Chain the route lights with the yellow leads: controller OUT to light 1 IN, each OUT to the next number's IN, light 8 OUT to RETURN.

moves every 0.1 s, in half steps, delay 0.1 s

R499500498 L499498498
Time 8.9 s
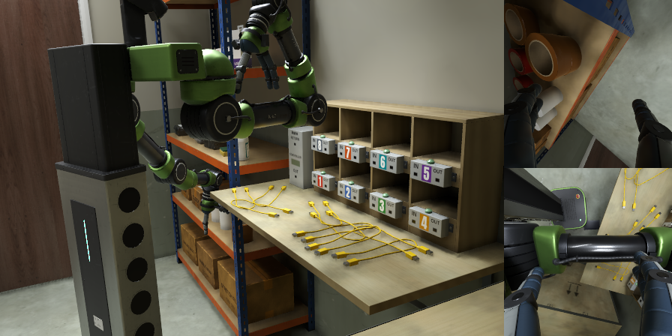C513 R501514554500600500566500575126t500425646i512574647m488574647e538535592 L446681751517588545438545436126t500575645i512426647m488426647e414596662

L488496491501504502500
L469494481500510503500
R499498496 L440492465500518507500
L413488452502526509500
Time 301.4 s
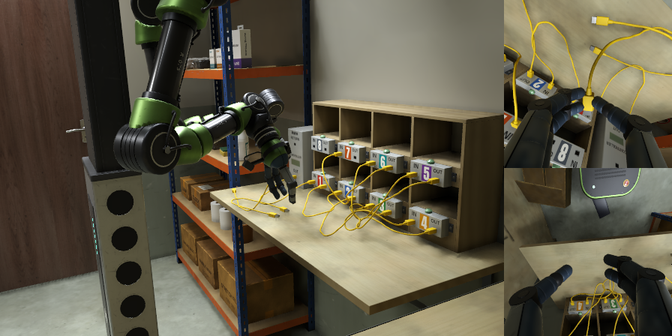C513 R516582524524596511458500591046t500469645i512531647m488532646e444537465 L522586637539591515425521563009t500514644i512487646m488488646e429548602

L581468401498536497500
L587468406499536498500
L596472417500538500500t500477488i500522489m500522489
L606474432501538502500t500482492i500518492m500518492
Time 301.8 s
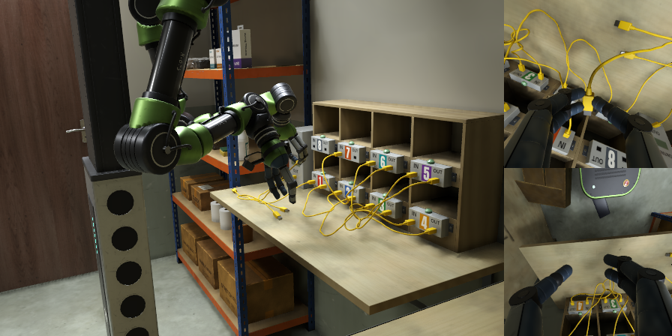C513 R516582524524596511458500591046t500469645i512531647m488532646e444537465 L536581620542591506440522577009t500514644i512487646m488488646e438547601

L617480456502538506500m500517492
L623486481501536512500t500479491i500520491m500520491
L621496505499530523500t500476488i500522489m500522489
L611502520498524531500t500474486i500524488m500524488
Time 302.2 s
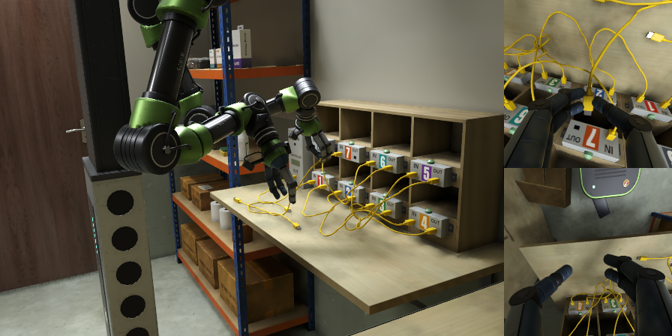C513 R517582524524596511458500591046t500469645i512531647m488532646e444537465 L554578612539592500456519588010t500514644i512487646m488488646e456542600

L588506525498514534500
L562506524496508528500
L533504515497502517500
hold
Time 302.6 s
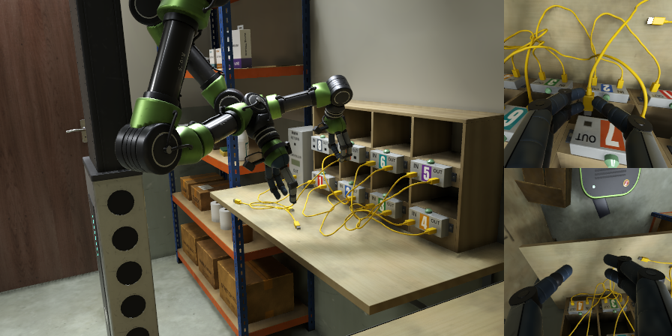C513 R517583524524596511458500591046t500469645i512531647m488532646e444537465 L571580616519598494463513592009t500514644i512487646m488488646e479530601

Lt500476488i500522489m500522489
Lt500482492i500518492m500518492
L496498501m500517492
hold
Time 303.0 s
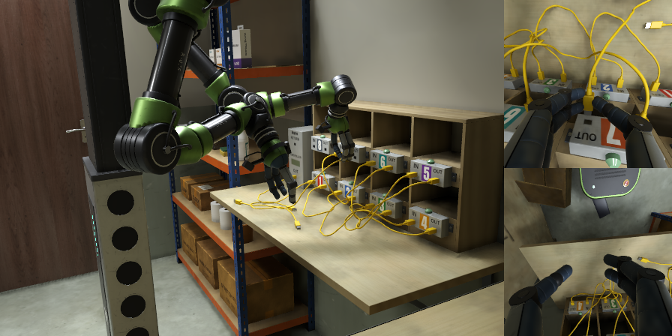C513 R516582523524596511458500591046t500469645i512531647m488532646e444536464 L572580616518598494462512592010t500514644i512487646m488488646e483528602

hold
hold
hold
L497498502
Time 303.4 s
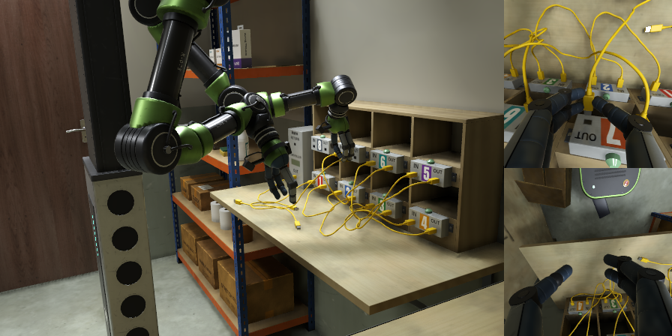C513 R517583524524596511458500591046t500469645i512531647m488532646e444537465 L572580616518598494462512592010t500514644i512487646m488488646e483528602

hold
L497498502
hold
hold
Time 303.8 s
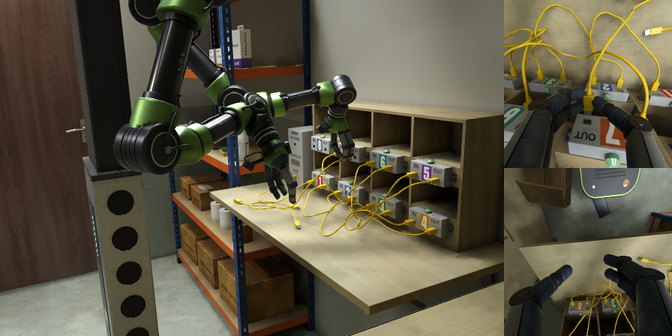C513 R517582524524596511458500591046t500469645i512531647m488532646e444537464 L572580617518598494462512592010t500514644i512487646m488488646e483528602

hold
hold
hold
hold
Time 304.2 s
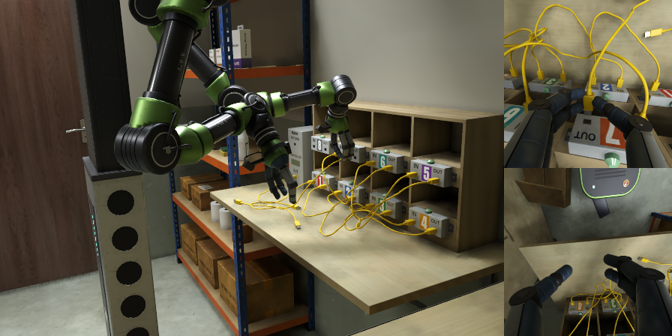C513 R517583524524596511458500591046t500469645i512531647m488532646e444537464 L572580617518598494462512592010t500514644i512487646m488488646e482528602

hold
hold
hold
hold
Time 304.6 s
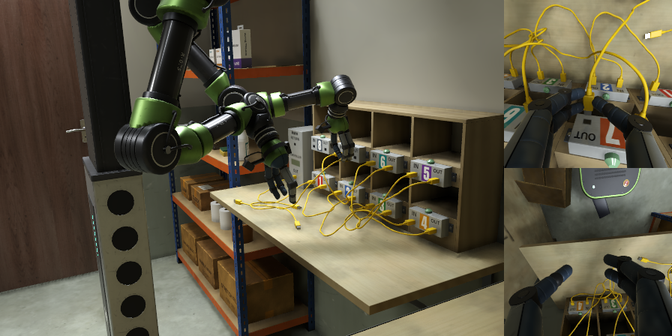C513 R517583524524596511458500591046t500469645i512531647m488532646e444537464 L572580617518598494462512592010t500514644i512487646m488488646e482528602

hold
hold
hold
hold
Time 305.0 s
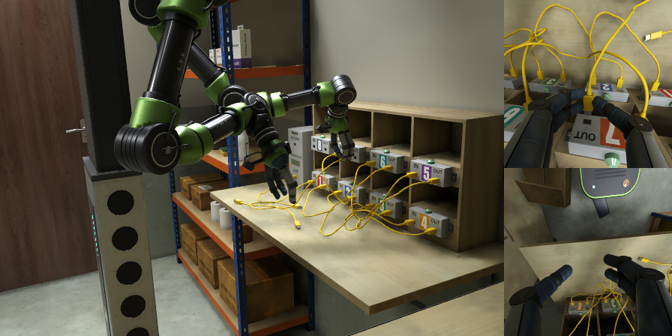C513 R517583524524596511458500591046t500469645i512531647m488532646e444537464 L572580617518598494462512592010t500514644i512487646m488488646e482528602

Lt500483493
hold
hold
hold
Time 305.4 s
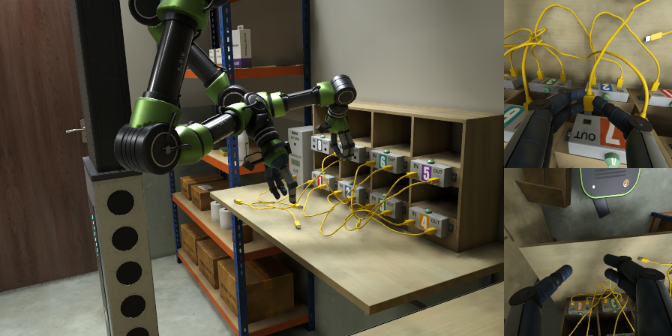C513 R517583524524596511458500591046t500469645i512531647m488532646e444537464 L572580617518598494462512592010t500515645i512488646m488488646e482528602

hold
hold
hold
hold
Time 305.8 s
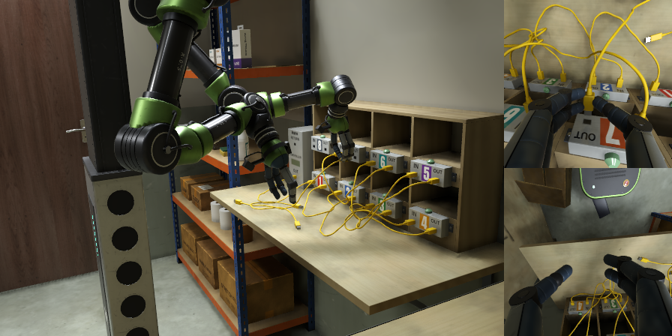C513 R517583524524596511458500591046t500469645i512531647m488532646e444537464 L572580617518598494462512592010t500515645i512488646m488488646e482528602

hold
hold
hold
L504496502502500503500
L511494504506500508500
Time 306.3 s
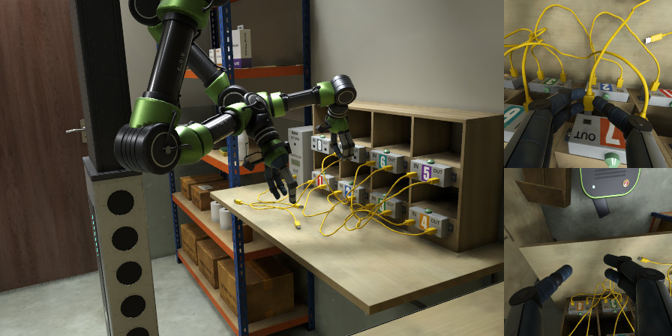C513 R517583524524596511458500591046t500469645i512531647m488532646e444537464 L572580617518598494462512592010t500515645i512488646m488488646e482528602

L515492507
L515494507
L512498506501500502500
L512498506
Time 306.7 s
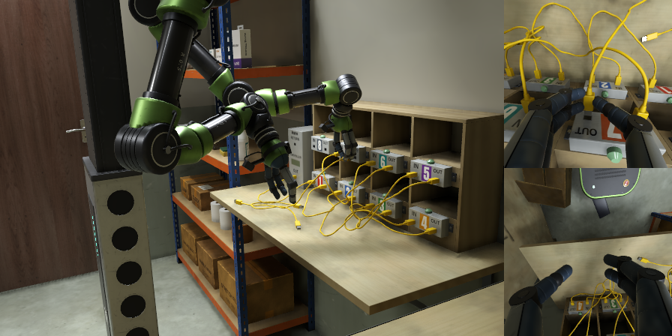C513 R517583524524596511458500591046t500469645i512531647m488532646e444537464 L574579617514599497462508592010t500515645i512488646m488488646e487524601

L510498507
L508498507
hold
L502498503t500480491i500519491m500518491
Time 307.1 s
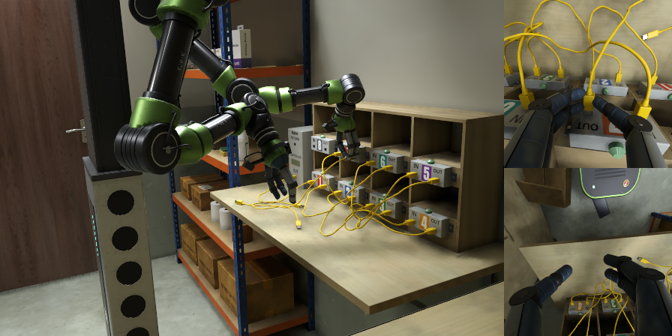C513 R517582524524596511458500591046t500469645i512531647m488532646e444537464 L577579618514599497462508592010t500515645i512488646m488488646e489522602

Lt500477489i500521490m500520490
Lt500475487i500523488m500522489
Lt500473486i500524487m500523488
hold
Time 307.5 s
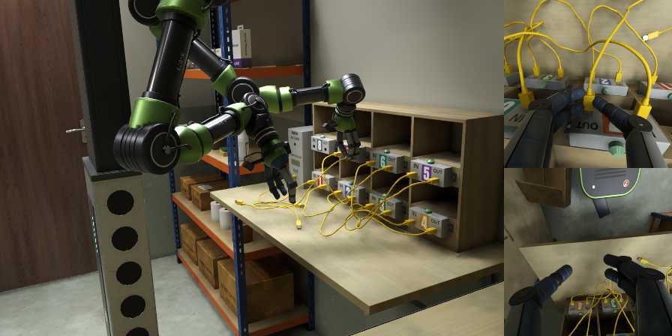C513 R516582523524596511458500591046t500469645i512531647m488532646e444537465 L577579619514599497462508592010t500515645i512488646m488488646e490521602

Lt500474486
L502498503
L508498504
L512498506
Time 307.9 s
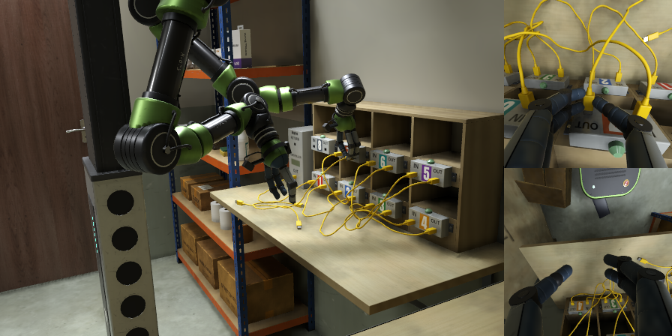C513 R516582523524596511458500591046t500469645i512531647m488532646e444537465 L577579619514599497462508592009t500515644i512488646m488488646e490521602

L513498508
L514498509
L517498510
hold
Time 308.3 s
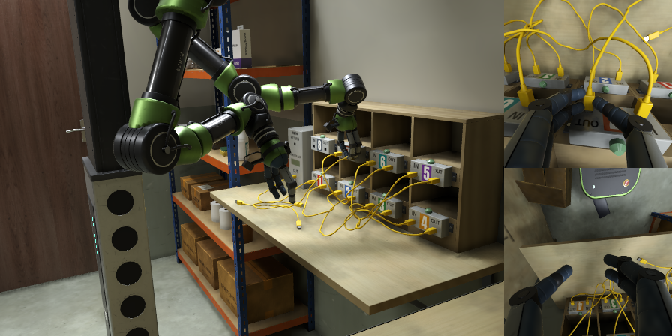C513 R516582523524596511458500591046t500469645i512531647m488532646e444537465 L578579619513599497462508592009t500515644i512488646m488488646e492520602

hold
hold
hold
hold
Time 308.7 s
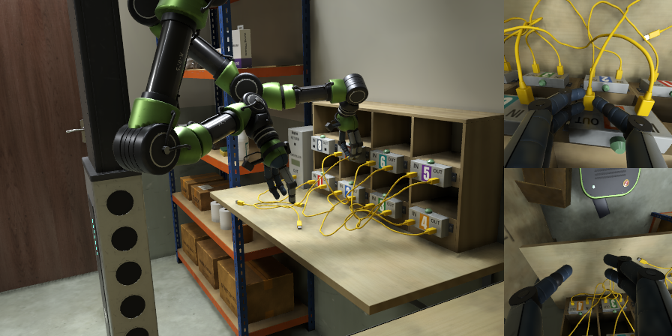C513 R516582523524596511458500591046t500469645i512531647m488532646e444537465 L579579620513599497462508592009t500515644i512488646m488488646e493518603

hold
L502498503t500484493i500515493m500514494
L497498500t500497499i500503499m500503499
L496498501t500501500i500499500m500499500
L494498499t500502500i500498500m500498500
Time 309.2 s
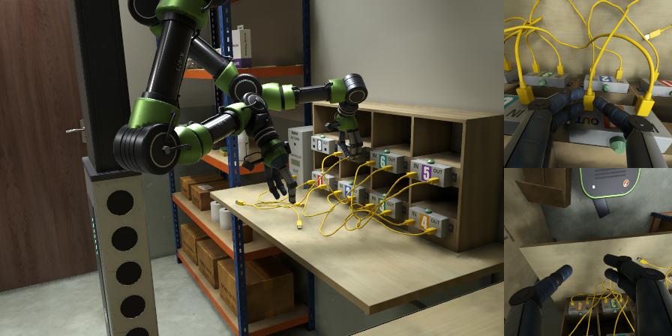C513 R516582523524596511458500591046t500469645i512531647m488532646e444537465 L579579620514599497462508592012t500516645i512487646m488487646e492519602

L494496499t500503500i500497500m500497500
L492492496t500506500i500493500m500492500
L480478490500502500500t500516500i500484500m500481500
L463466483500508500500t500512500
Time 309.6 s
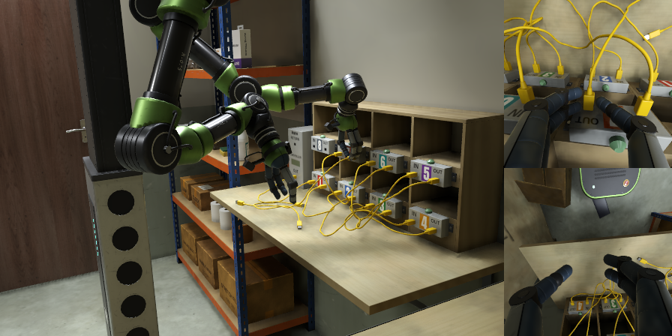C513 R517583524524596511458500591046t500469645i512531647m488532646e444537465 L579579619514599497462508592022t500521645i512482646m488482646e491520602

L435464469501528502500t500508500m500490500
L410474455501550504500i500496500
L396496443501574504500
L392518438502588506500
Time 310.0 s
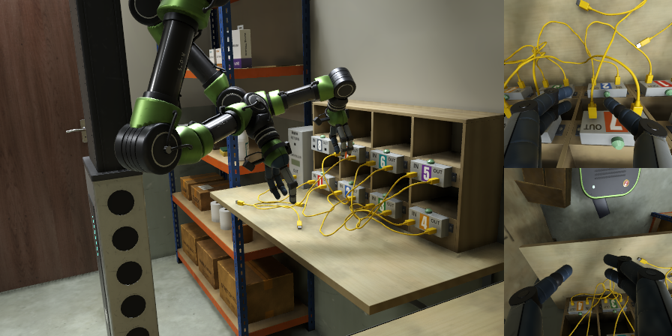C513 R517583524524596511458500591046t500469645i512531647m488532646e444537464 L568573614512599495480507598045t500531645i512469646m488469646e481529600

L395540438503598508500
L399554440503600508500
L403562440505600506500
L406568440504598505500
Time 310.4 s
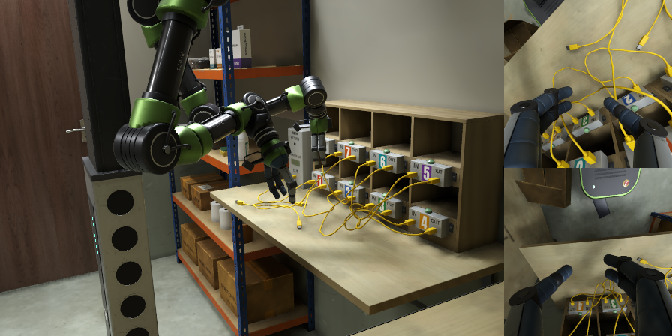C513 R516582523524596511458500591046t500469645i512531647m488532646e444537465 L550580603504600492535506593045t500531645i512469646m488469646e460541598

L411574439505598504500
L417578444505598504500
L429584451507598502500
L447592462506594501500
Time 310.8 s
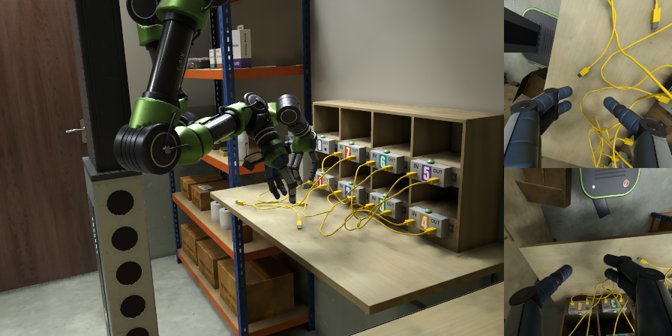C513 R517583524524596511458500591046t500469645i512531647m488532646e444537465 L535593593498600496581505558045t500531645i512469646m488469646e439547598

L469604485506580501500
L490610510503560500500
L502598526502536499500
L507576530
